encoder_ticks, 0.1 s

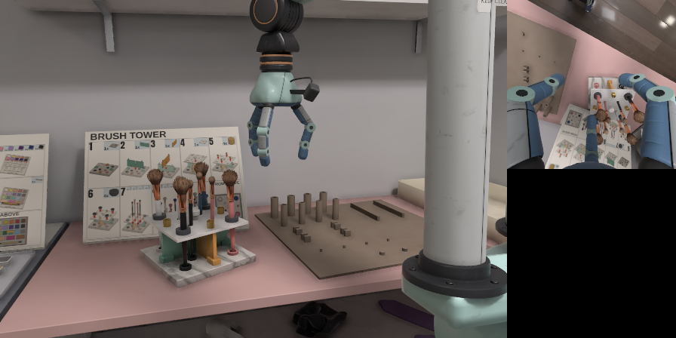R joints -40 14 114 -4 47 -44, 330 275 251, 2 2 -100, 6 100 2, 91, tips 0 -53 147, 46 27 147, -46 27 146. Torso joints 313. Base. Camera -365 461 369, 96 -20 -20, -21 -98 -2
1592,2208,3350,2000,2578,1548,91,0,-53,147,46,27,147,-46,27,146,313,0,0,2048

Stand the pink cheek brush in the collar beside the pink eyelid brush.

1594,2131,3443,2005,2573,1544,91,0,-53,147,47,27,147,-47,27,146,313,0,0,2048
